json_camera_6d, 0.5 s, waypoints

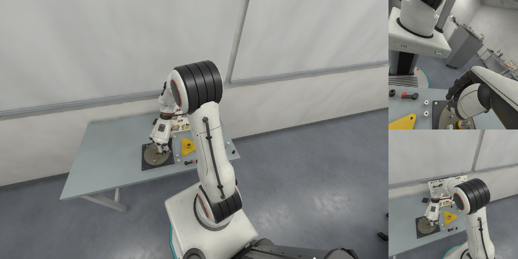R -155 116 778, 0 68 74, -29 70 -65, 1, tips 22 55 176, 34 76 178, 8 80 178, -14 61 80, -31 59 72. Camera 804, 0 -64 -77
{"arm": {"position": [-0.155, 0.116, 0.778], "rotation": [0.955, 0.216, -0.201, -0.295, 0.705, -0.645], "gripper": 0.001, "thumb": [0.022, 0.055, 0.176], "index": [0.034, 0.076, 0.178], "middle": [0.008, 0.080, 0.178], "ring": [-0.014, 0.061, 0.080], "little": [-0.031, 0.059, 0.072]}}

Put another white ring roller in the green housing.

{"arm": {"position": [-0.272, 0.124, 0.797], "rotation": [0.953, 0.232, -0.195, -0.303, 0.693, -0.655], "gripper": 0.000, "thumb": [0.021, 0.063, 0.173], "index": [0.033, 0.071, 0.177], "middle": [0.008, 0.075, 0.176], "ring": [-0.015, 0.061, 0.080], "little": [-0.030, 0.059, 0.073]}}
